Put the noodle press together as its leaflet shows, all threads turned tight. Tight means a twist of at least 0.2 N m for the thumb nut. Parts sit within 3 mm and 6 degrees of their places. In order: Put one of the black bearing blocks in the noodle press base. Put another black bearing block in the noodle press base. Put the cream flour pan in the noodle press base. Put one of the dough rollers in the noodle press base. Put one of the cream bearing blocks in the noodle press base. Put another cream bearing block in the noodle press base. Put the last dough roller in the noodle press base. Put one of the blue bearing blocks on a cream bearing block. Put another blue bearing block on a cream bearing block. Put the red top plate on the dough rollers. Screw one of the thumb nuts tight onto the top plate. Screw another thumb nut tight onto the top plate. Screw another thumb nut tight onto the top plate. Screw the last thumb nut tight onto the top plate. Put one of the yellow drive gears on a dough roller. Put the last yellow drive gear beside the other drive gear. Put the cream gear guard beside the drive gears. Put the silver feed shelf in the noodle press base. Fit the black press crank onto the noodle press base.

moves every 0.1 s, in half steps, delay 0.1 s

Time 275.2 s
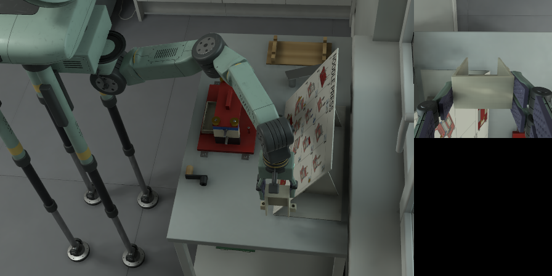C553 R505841459501600500401501515063e470795542

R412486545e505480574
R408488559e508492582
R415488568e503492582
R427488576e504504584
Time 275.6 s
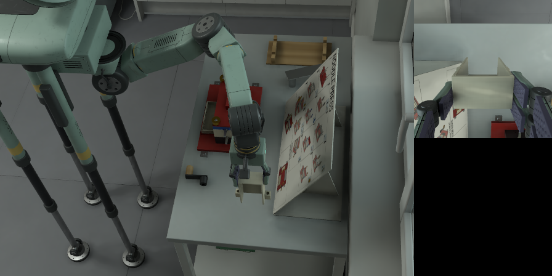C553 R489838467501600500401502515063e471792555

R439486587e506516585
R454486598e498512592
R469486604e487504595
R481486606
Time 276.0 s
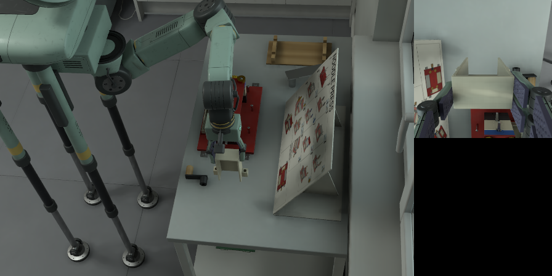C553 R474835488501600499401501515063e470793580

R491486609
R501486607
R506486610e456502597
R510486610e452504592
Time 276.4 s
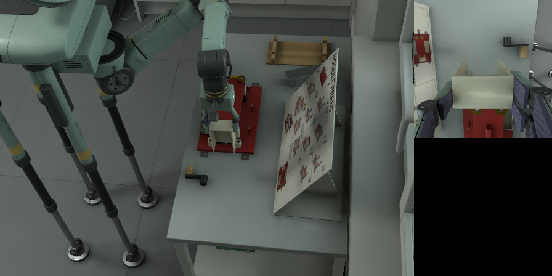C553 R473832512501600500401501515063e463795602

R512486607
R515490611
R516492609e434502580
R516494609e428498574
